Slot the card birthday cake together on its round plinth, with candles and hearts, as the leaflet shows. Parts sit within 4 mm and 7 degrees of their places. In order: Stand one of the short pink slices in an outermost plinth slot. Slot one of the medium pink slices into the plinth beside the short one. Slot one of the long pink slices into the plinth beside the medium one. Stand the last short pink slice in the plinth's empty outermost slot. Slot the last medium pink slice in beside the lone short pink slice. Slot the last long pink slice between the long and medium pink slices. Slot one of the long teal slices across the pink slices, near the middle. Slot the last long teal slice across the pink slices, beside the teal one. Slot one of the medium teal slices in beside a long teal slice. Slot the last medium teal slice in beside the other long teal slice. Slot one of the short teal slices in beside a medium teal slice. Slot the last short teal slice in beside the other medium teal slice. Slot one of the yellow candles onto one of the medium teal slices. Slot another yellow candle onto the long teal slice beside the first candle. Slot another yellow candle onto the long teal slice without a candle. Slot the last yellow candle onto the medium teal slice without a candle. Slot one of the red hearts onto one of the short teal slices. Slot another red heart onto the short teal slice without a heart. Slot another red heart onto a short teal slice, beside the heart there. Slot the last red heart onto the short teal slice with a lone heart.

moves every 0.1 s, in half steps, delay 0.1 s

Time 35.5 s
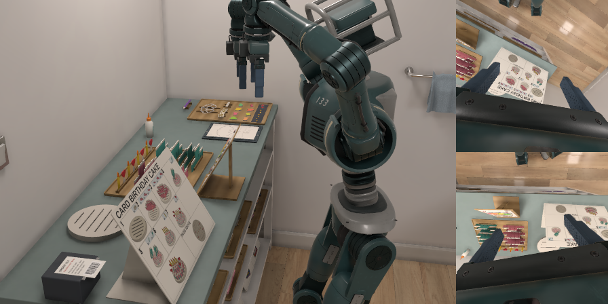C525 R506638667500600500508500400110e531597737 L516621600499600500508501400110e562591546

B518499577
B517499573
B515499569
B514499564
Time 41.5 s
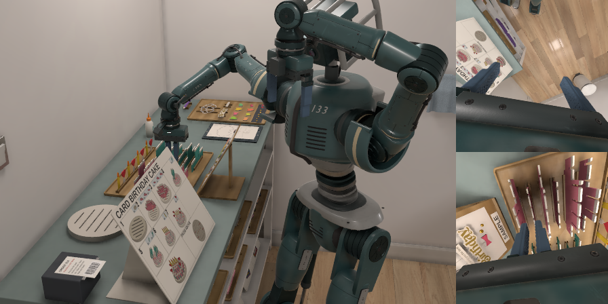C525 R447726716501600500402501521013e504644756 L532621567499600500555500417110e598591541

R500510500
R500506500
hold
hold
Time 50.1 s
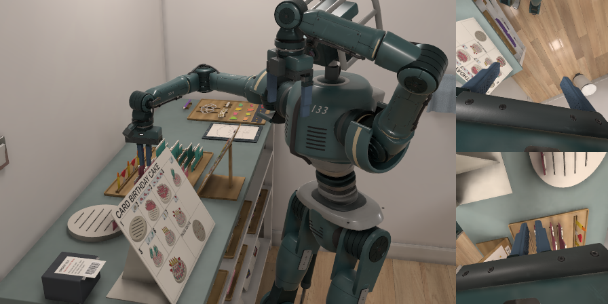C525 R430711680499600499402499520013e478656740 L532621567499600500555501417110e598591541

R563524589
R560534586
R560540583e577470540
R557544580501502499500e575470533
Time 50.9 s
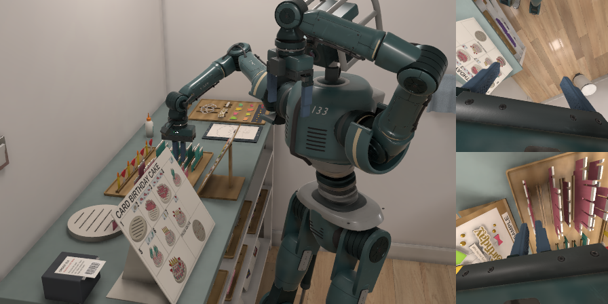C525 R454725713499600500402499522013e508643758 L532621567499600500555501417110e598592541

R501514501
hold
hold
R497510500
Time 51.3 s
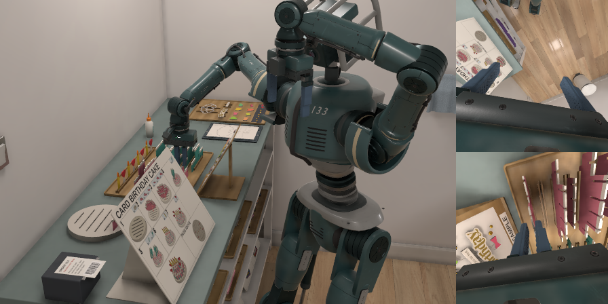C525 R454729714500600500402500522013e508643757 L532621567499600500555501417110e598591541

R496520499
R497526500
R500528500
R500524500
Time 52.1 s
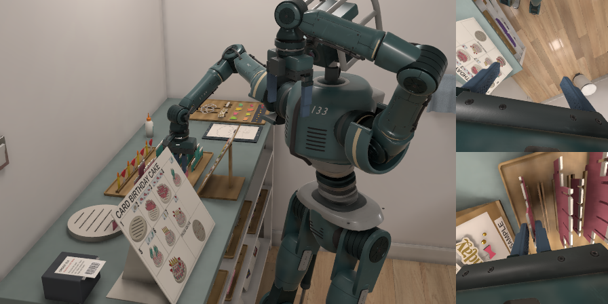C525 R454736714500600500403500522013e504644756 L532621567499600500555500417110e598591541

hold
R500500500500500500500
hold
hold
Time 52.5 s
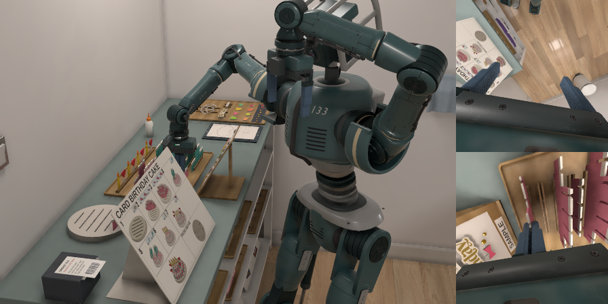C525 R454736714500600499403500522003e504644756 L532621567499600500555500417110e598591541

hold
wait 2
R500484500
R500466500
R500444500
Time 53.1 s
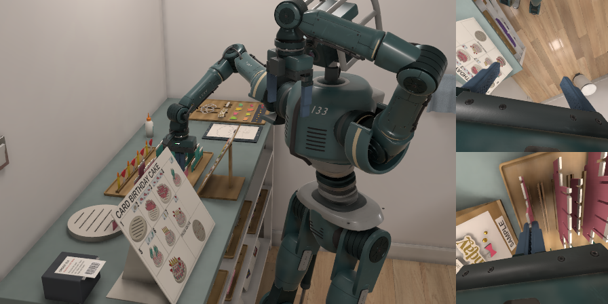C525 R454734714500600500403500522002e505644756 L532621567499600500555500417110e598591541

R499428499
R496412496e525500509
R491406489
R473426465
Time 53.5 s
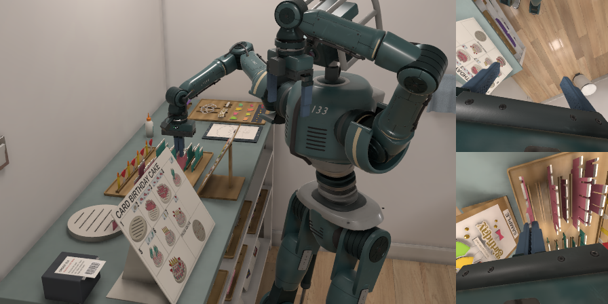C525 R453717713500600500402500522002e510642758 L532621567499600500555500417110e598591541

R451456440
R436480424
R432496420500498500500
R432502417
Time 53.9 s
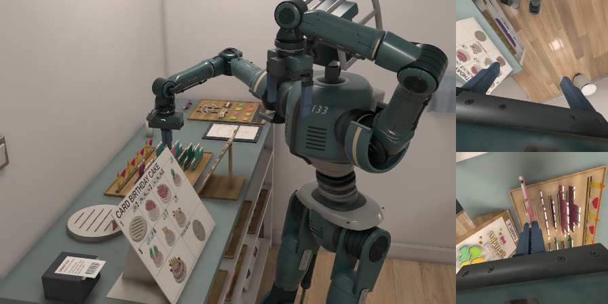C525 R441708698501600500402501522002e494649752 L531621567499600500555500417110e598591541

R432502417
R432500417
R433500419
R433500419e430526419
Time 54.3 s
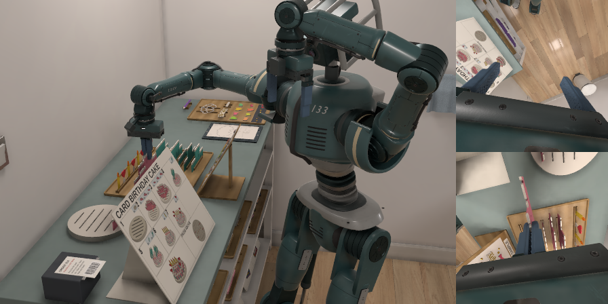C525 R428708683501600499402501521002e480655741 L532621567499600500555500417110e598591541

R433500419499498501500e437514417
R432502417e443512411
R433502419
R433510422501498501500
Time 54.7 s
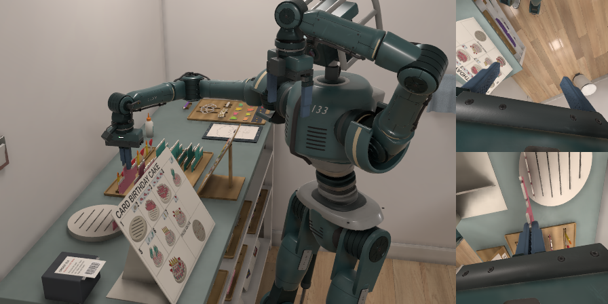C525 R414709665501600499402501520002e466660723 L532621567499600500555501417110e598591541

R438524428
R456550447
R476572473
R490570493
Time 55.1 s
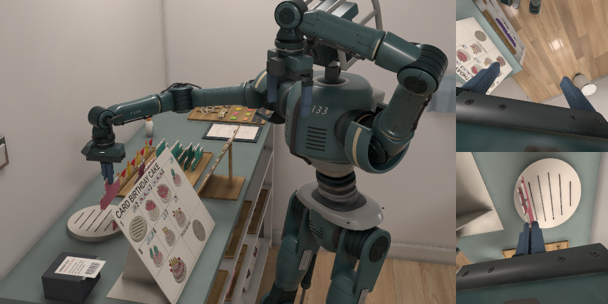C525 R403716651501600500402501520002e459663703 L532621567499600500555501417110e598591541

R497550500
R500528503
R500516503
R499510501
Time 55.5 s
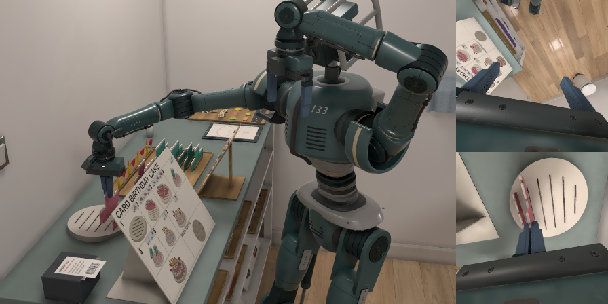C525 R402725651500600500402500520002e459667701 L532621567499600500555500417110e598591541

R500508500
R500506500
hold
hold
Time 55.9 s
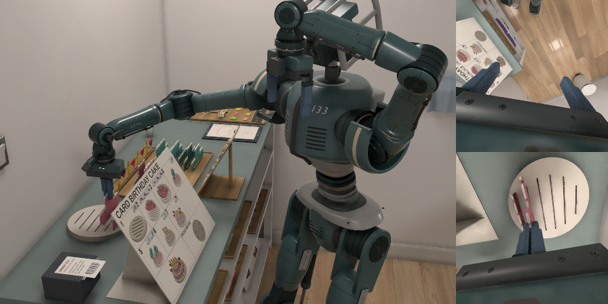C525 R402727651500600500402500520002e459668700 L532621567499600500555500417110e598591541

hold
R501510501499500501500
R503520503
R503524503
R500520500
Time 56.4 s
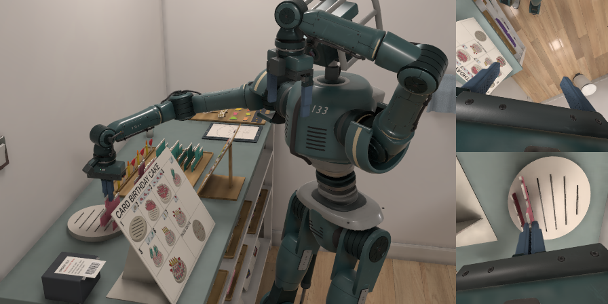C525 R402729651500600499402500520002e459668701 L532621567499600500555501417110e598591541

R499518499
R500518500
R501518501
R500516500
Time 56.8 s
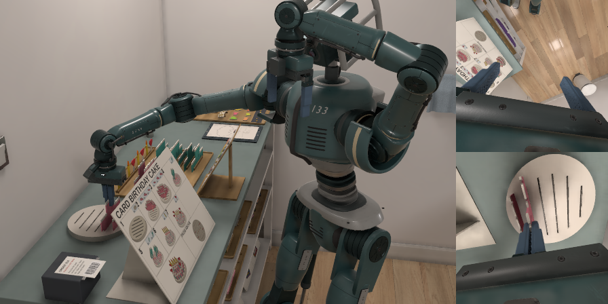C525 R402733651500600499402500520002e459670701 L532621567499600500555501417110e598591541

hold
R501504501
hold
hold
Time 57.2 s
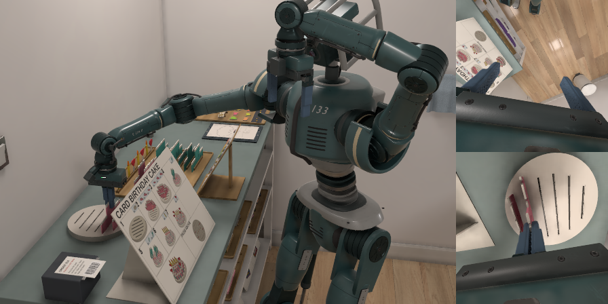C525 R402735651499600499402500520002e460671700 L532621567499600500555501417110e598591541

R500500500500500500500
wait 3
R500500500500500500511
hold
hold
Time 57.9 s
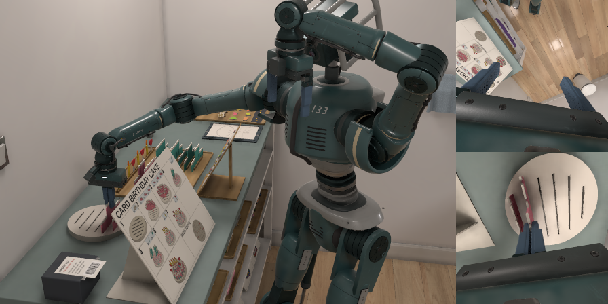C525 R402735651499600499402499520003e460671700 L532621567499600500555501417110e598591541

hold
hold
R500484500
R501462501
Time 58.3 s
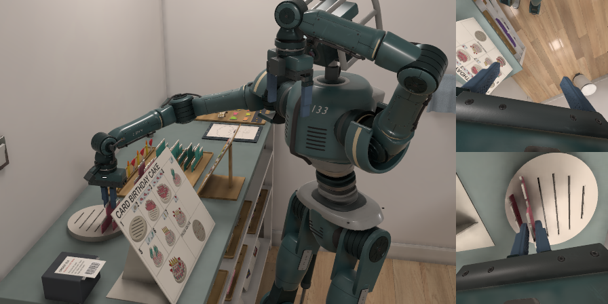C525 R402735651499600499402500520013e460671700 L532621567499600500555500417110e598591541

R509440516
R522430538
R535442563499502499500
R546464581500502497500
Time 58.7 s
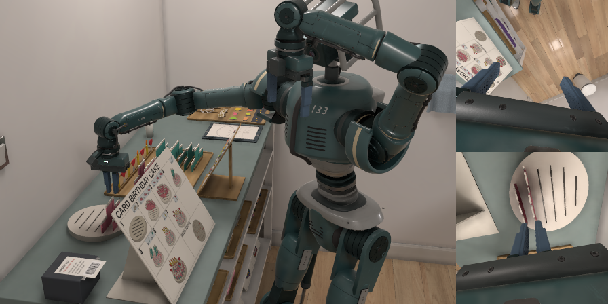C525 R405722657499600499402499520013e460666707 L532621567499600500555501417110e598591541

R552480589
R553482593
R553486593
R555494595
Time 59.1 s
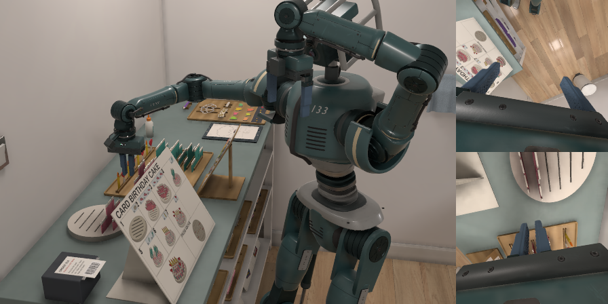C525 R418717678499600499402500521013e472660732 L532621567499600500555501417110e598591541

R555502595501502499500
R553506593
R553512593
R553518593
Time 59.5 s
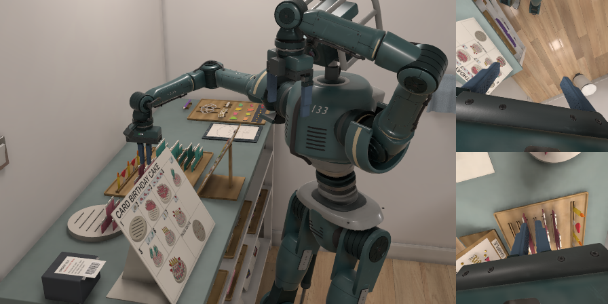C525 R428717696499600499402500521013e483655744 L532621567499600500555501417110e598591541

R552524589
R547526582501502499500
R536532559
R519538533
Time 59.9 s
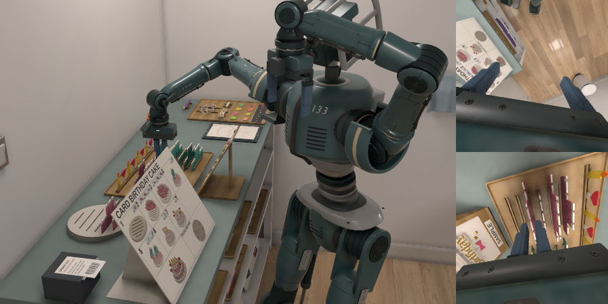C525 R438723715500600500403500522013e497646753 L532621567499600500555501417110e598591541

R508532512
R500518503
R500508500
hold
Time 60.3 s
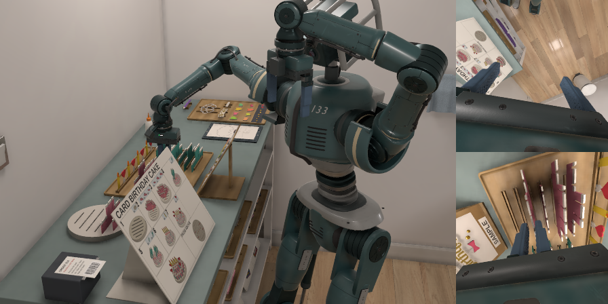C525 R440728717500600500403500522013e499645754 L532621567499600500555500417110e598591541

hold
R499510499
R496520499497498500500
R497528500
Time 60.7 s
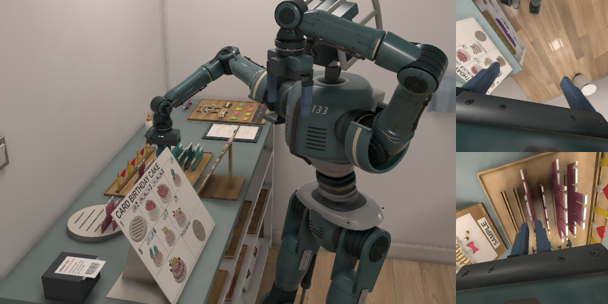C525 R440730717500600500403500522013e498645754 L532621567499600500555500417110e598591541

R499530501500500500500
R500524500
R500516500
hold
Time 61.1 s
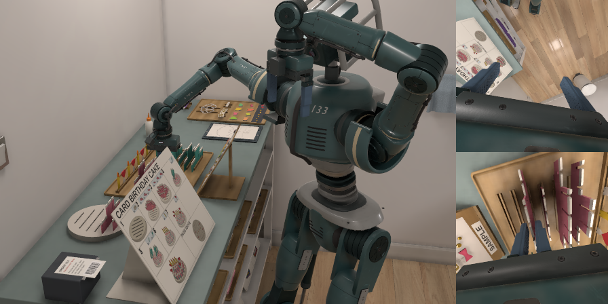C525 R439736717500600499402501522013e496646753 L532621567499600500555500417110e598591541

hold
R500500500500500500487
hold
hold
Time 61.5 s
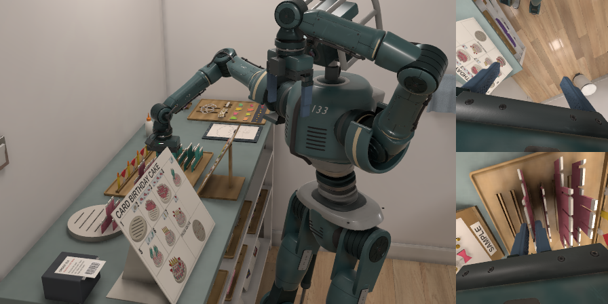C525 R439736717500600499402500522009e496647753 L532621567499600500555500417110e598591541

hold
hold
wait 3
R500484500
R500466500e516498509
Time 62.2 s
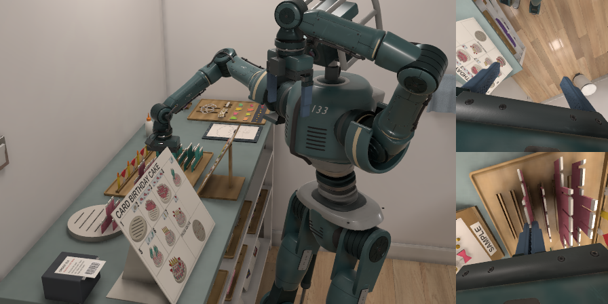C525 R439736717500600499402500522002e497646753 L532621567499600500555500417110e598591541

R500444500
R501428499
R499412499
R494404492
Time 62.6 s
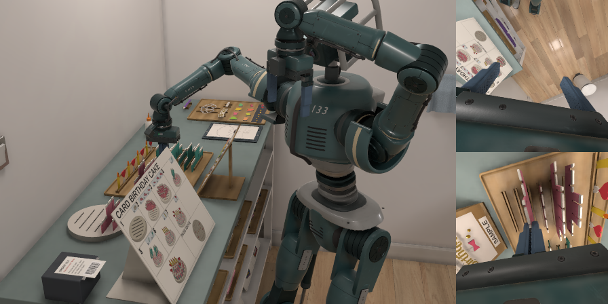C525 R439725717500600499402500522002e500645755 L532621567499600500555500417110e598591541

R477420469
R461446441
R446474422
R440494414
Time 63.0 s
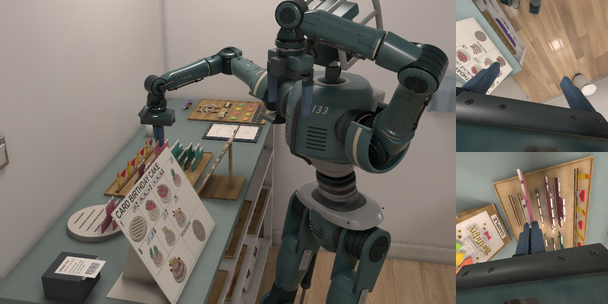C525 R433707709500600499402500522002e493649751 L532621567499600500555500417110e598591541

R440502411
R441502413499498501500
R441500413
R440500414e432526420
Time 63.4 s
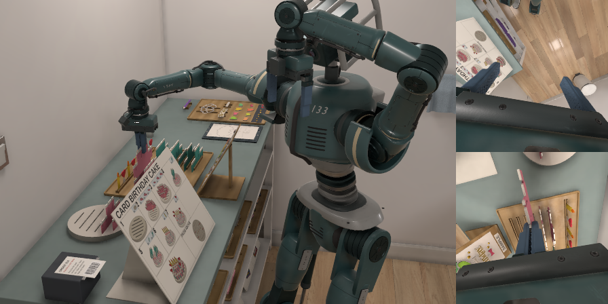C525 R421707690501600499402501521002e476658737 L532621567499600500555500417110e598591541

R440500411e439520416
R441500413e444512412
R441502413501498501500
R440502414
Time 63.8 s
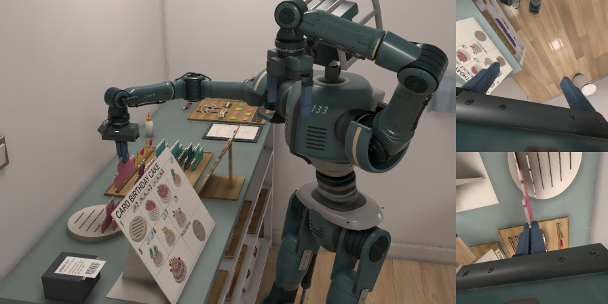C525 R408707671501600499402501521002e463661717 L532621567499600500555500417110e598591541

R443514417
R448532426
R463558451
R482578478
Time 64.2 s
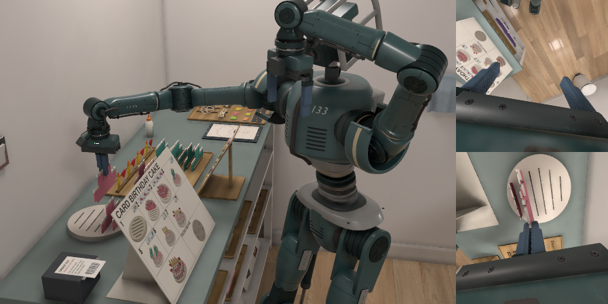C525 R398710655501600499402501520002e458662700 L532621567499600500555500417110e598591541

R494572497
R499550501
R500528500499498501500
R500516500
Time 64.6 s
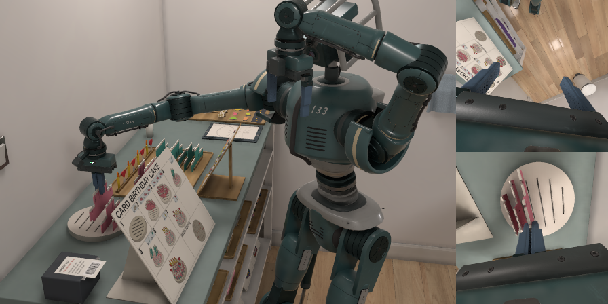C525 R395725652500600499402501520002e458668695 L532621567499600500555500417110e598591541

R500510500
R500508500
hold
hold
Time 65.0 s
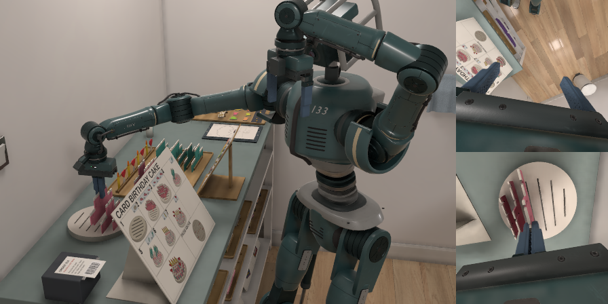C525 R395727652500600499402500519002e458668695 L532621567499600500555500417110e598591541

R501500501
hold
hold
R500512500
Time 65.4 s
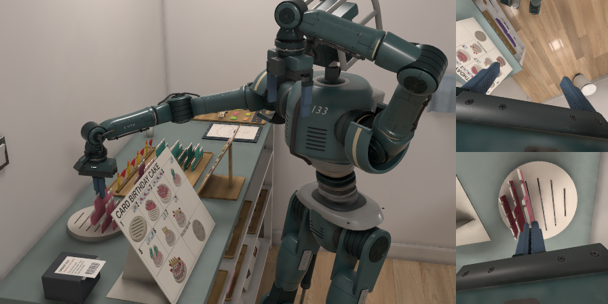C525 R395727652500600499402500519002e458669695 L532621567499600500555500417110e598591541

R499522501500502500500
R500524500
R500520500
R500518500
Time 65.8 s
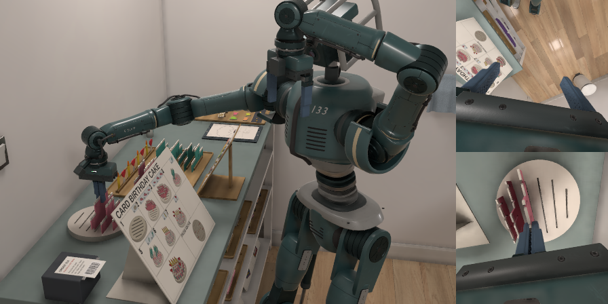C525 R395731652500600499402501520002e458670694 L532621567499600500555500417110e598591541

R499518501
R500518500
R500518500
hold
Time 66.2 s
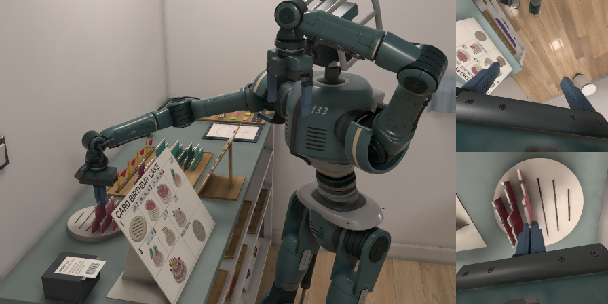C525 R395735652500600499402500520002e459671693 L532621567499600500555500417110e598591541

R501506501
hold
R501506501500500500500
hold
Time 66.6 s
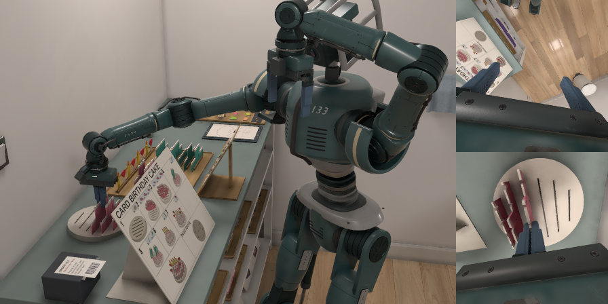C525 R395735652500600499402500520002e459672693 L532621567499600500555501417110e598591541

hold
R500500500
hold
hold
hold
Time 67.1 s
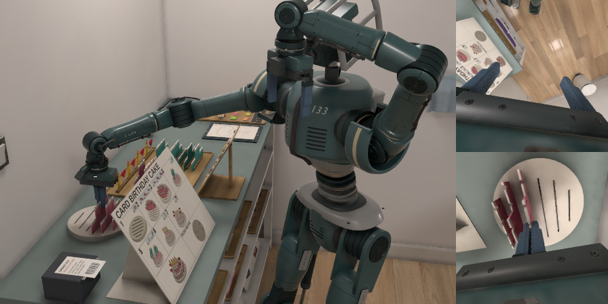C525 R395735652500600499402500520002e459672693 L532621567499600500555500417110e598591541

R500500500500500500511
hold
hold
hold
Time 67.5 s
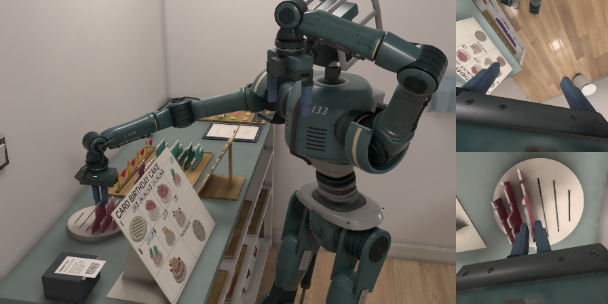C525 R395735652500600499402500520013e459672693 L532621567499600500555501417110e598591541

hold
R500484500
R500464503
R510446519
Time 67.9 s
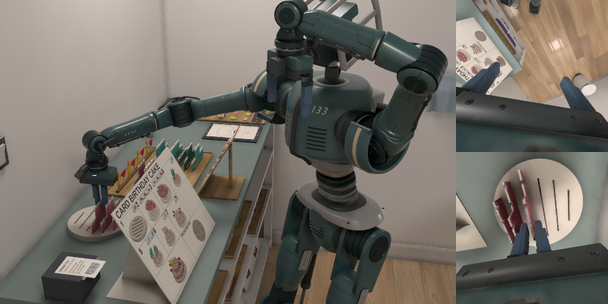C525 R395733652500600499402500520013e459671694 L532621567499600500555500417110e598591541

R523440540
R536456565
R546482581
R552498592501502499500
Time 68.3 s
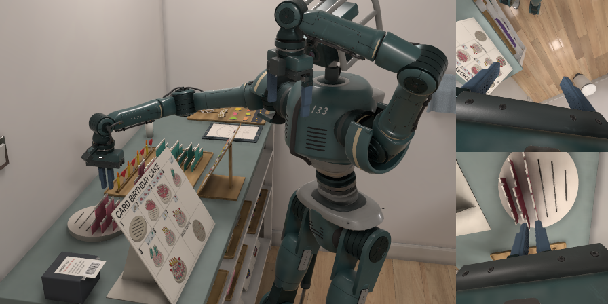C525 R401722663499600499402499520013e460667707 L532621567499600500555501417110e598591541

R553502593
R553500593
R552500592
R552500592
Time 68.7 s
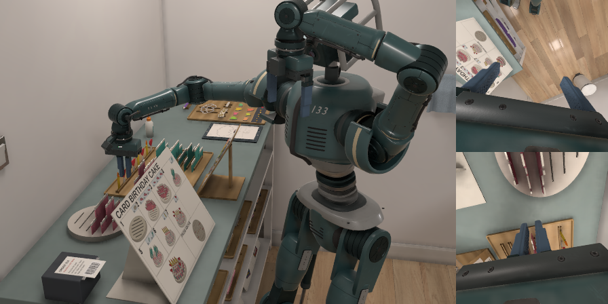C525 R412722683499600499402499521013e470664728 L532621567499600500555501417110e598591541

R553500593500502497500
R553500593
R552500592
R550502588501500499500
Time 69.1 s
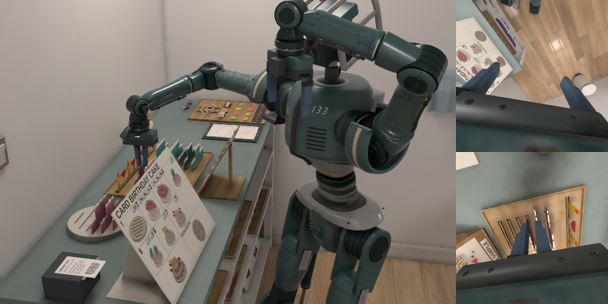C525 R425723705500600499402500522013e487653747 L532621567499600500555501417110e598591541

R547506585
R535518560
R519530533
R506528511
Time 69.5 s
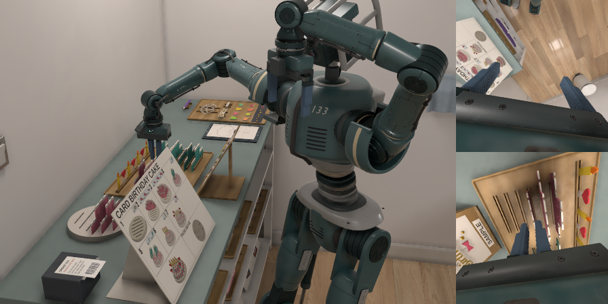C525 R432725718500600500402500522013e495647752 L532621567499600500555501417110e598591541

R500518503
R500510500
hold
hold
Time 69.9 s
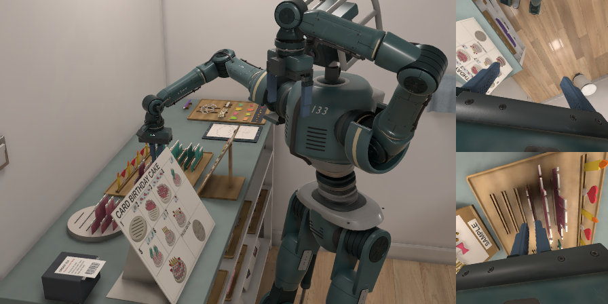C525 R432729719500600500402500522013e495647752 L532621567499600500555500417110e598591541

hold
R497510500
R497522500499502501500
R497540500
R499552501500500500500
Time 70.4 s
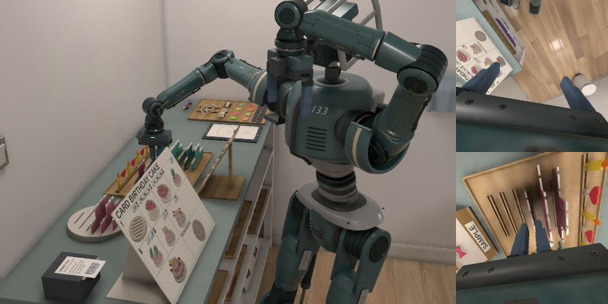C525 R432732719500600499403500523013e494648751 L532621567499600500555500417110e598591541

R500554500
R500546500
R501534501
R500520500
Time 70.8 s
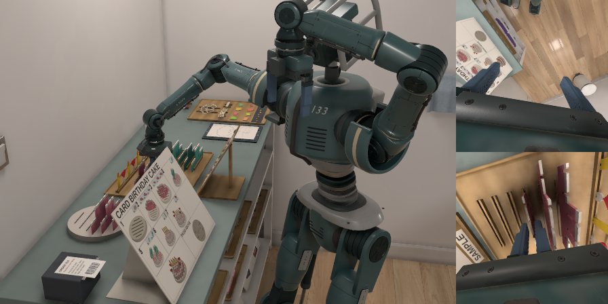C525 R432743719500600500403500523013e491651750 L532621567499600500555500417110e598591541

R500508500
R500502500
hold
R500500500500500500487
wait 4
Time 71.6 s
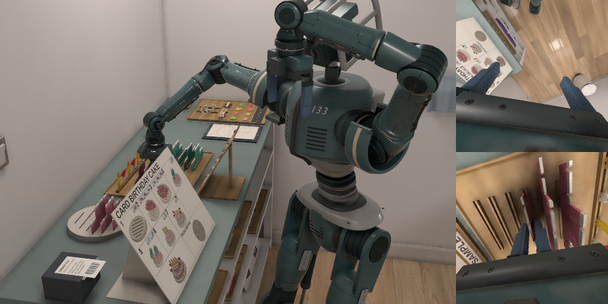C525 R432745719500600500403500523013e490652749 L532621567499600500555500417110e598591541

hold
hold
hold
hold
